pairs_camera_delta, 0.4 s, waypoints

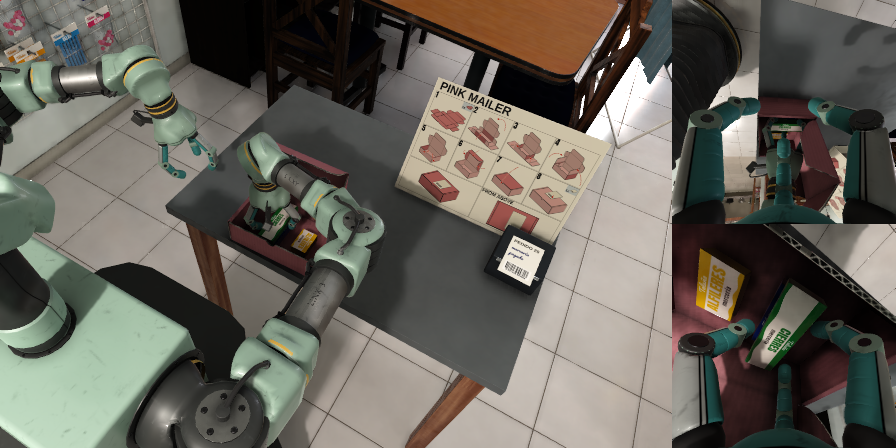R -147 -17 1139, 0 49 87, -88 -40 23, 70, tips 0 -45 147, 36 22 146, -36 22 147. L -310 -136 1050, 18 60 78, -18 -76 62, 62, tips 0 40 147, 34 -19 146, -33 -19 146. Base. Camera 1753, 7 -60 -80

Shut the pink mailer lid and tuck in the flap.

R: position x=+4 y=-28 z=-55 rotation rx=+0.1 ry=-0.6 rz=-0.5 grip=+2 thumb thumb_x=+0 thumb_y=+0 thumb_z=+0 index index_x=+1 index_y=+1 index_z=+0 middle middle_x=-2 middle_y=+0 middle_z=+0 | L: position x=+29 y=-47 z=-9 rotation rx=-2.0 ry=+15.8 rz=+9.1 grip=+5 thumb thumb_x=+0 thumb_y=+2 thumb_z=+0 index index_x=+3 index_y=-2 index_z=+0 middle middle_x=-2 middle_y=-2 middle_z=+0 | base forward=+0 left=+0 turn_left=+0.0
